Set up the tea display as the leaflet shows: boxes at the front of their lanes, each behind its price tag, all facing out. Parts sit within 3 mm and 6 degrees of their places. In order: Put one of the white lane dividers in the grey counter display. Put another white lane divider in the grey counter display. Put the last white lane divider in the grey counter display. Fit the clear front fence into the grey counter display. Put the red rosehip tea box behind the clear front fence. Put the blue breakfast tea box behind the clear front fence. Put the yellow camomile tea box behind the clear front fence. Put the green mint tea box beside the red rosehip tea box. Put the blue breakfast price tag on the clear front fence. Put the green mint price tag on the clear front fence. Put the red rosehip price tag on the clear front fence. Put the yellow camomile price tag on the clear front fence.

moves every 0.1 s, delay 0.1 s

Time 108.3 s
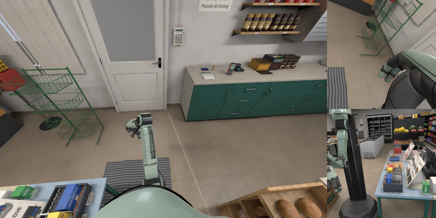C543 R451672367500600500421500561074t519510648i531603650m508603650r487549579e492660281 E479543

B544500500
B539500500
B533500500
B527500500
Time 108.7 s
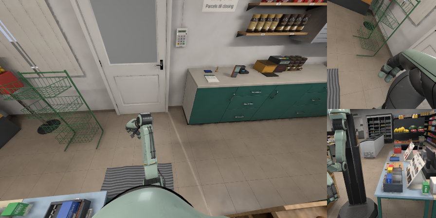C543 R451672367500600499421500561074t519510648i531603650m508603650r487549579e492660281 E479543

B520500500
B512500500
hold
B501500504
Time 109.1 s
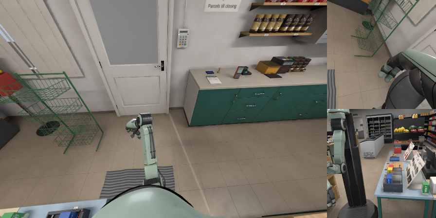C543 R451672367500600499421501561074t519510648i531603650m508603650r487549579e492660281 E479543

B500500512
B500500521
B500500529
R499500500 B500500537
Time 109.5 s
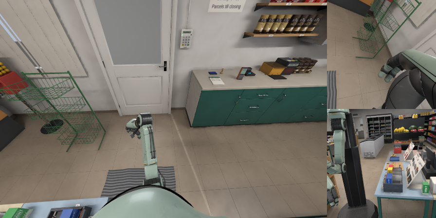C543 R451672368500600500421500561074t519510648i531603650m508603650r487549579e491660282 E479543

R499500499 B500500545
B500500551
R499500499 B500500556
B500500560
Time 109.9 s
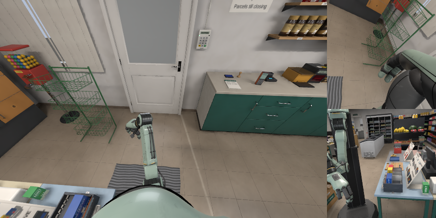C543 R451672368500600500421500561074t519510648i531603650m508603650r487549579e491660282 E479543

B500500564
B500500565
B500500565
B500500564
